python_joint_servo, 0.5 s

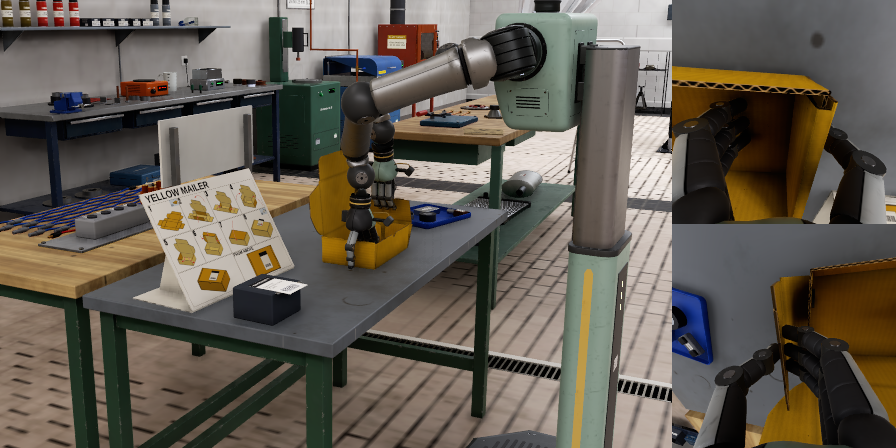R joints 85 14 -113 79 -76 -6 64, 544 -139 124, 1 -23 -97, -4 97 -23, 0, tips 0 -10 144, 23 6 146, 0 6 147, -23 7 146. L joints 72 19 -111 78 -60 -12 62, 509 112 21, 2 1 -100, -5 100 0, 80, tips 0 49 145, 23 -49 147, 0 -48 147, -23 -48 147. Torso joints 876. Base. Camera -503 2035 661, 48 -84 -24, -87 -49 0
right.servo_j([1.481, 0.249, -1.979, 1.372, -1.333, -0.106, 1.115])
right.gripper.move(0.000)
right.move_thumb(0.000, -0.010, 0.144)
right.move_index(0.023, 0.006, 0.146)
right.move_middle(0.000, 0.006, 0.147)
right.move_ring(-0.023, 0.007, 0.146)
left.servo_j([1.254, 0.335, -1.940, 1.361, -1.045, -0.218, 1.077])
left.gripper.move(0.080)
left.move_thumb(0.000, 0.049, 0.145)
left.move_index(0.023, -0.049, 0.147)
left.move_middle(0.000, -0.048, 0.147)
left.move_ring(-0.023, -0.048, 0.147)
torso.move(0.876)
base.move(0.000, 0.000, 0.000)

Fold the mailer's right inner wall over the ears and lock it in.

right.servo_j([1.469, 0.501, -1.946, 1.490, -1.130, -0.050, 0.957])
right.gripper.move(0.006)
right.move_thumb(0.000, -0.015, 0.144)
right.move_index(0.023, 0.010, 0.147)
right.move_middle(0.000, 0.011, 0.147)
right.move_ring(-0.023, 0.011, 0.146)
left.servo_j([1.246, 0.312, -1.952, 1.342, -1.054, -0.244, 1.095])
left.gripper.move(0.079)
left.move_index(0.023, -0.051, 0.148)
left.move_middle(0.000, -0.047, 0.147)
left.move_ring(-0.023, -0.047, 0.147)
torso.move(0.875)
